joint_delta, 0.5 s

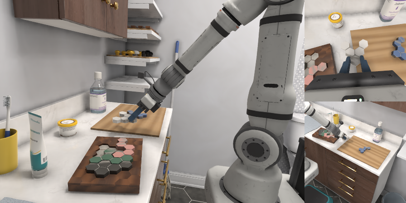R joints 28 -3 141 76 12 85, 461 -164 974, 64 -12 -76, -11 -99 6, 29. Torso joints 421. Camera 306 523 1213, 12 -96 -24, -99 -14 6

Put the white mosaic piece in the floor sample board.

R520527459418630396490
